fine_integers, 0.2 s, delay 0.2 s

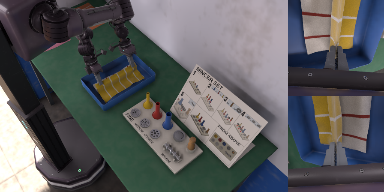R 459 -225 69, -10 -41 -91, 20 89 -42, 2. L 247 -176 69, -9 -41 -91, -20 -89 42, 2. Base. Camera -347 -1009 1267, 45 39 -80, 64 -77 -1
45907,-22536,6851,-3322,-30020,6555,231,24691,-17624,6865,26926,-2968,-679,237,0,0,0

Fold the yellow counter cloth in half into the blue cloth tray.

46510,-20132,4543,-3298,-30053,6567,237,25213,-15230,4613,26919,-2957,-701,350,1,7,2
